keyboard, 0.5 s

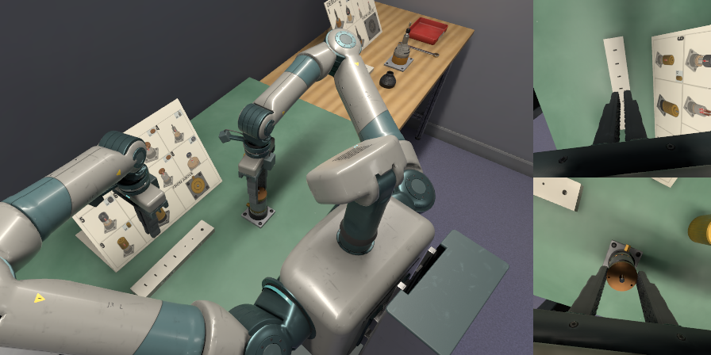R -18 836 695, 0 100 0, 40 0 92, 49. L -268 765 518, 0 100 0, -81 0 59, 7. Camera 1802, 1 74 67, 100 -1 0

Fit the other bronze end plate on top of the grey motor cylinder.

R> f7 x10
